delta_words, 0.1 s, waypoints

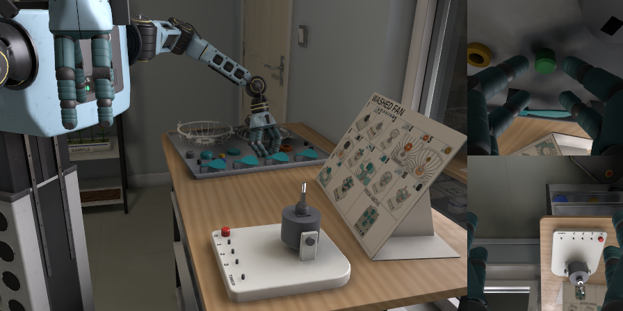R -174 112 487, 0 100 0, -25 0 97, 112, tips 19 -66 131, 19 66 131, -19 66 131, -19 -66 131. L 119 454 1280, 19 94 -28, 83 0 56, 27, tips 18 21 131, 19 -22 131, -19 -21 131, -19 21 131. Base. Camera 483, 0 34 94, 100 -1 0

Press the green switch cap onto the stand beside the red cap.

R right 0 tipaway 0i500500500 L away 1 tipaway 0 close 11t500495500i500506500m500505500r500496500 B500500500
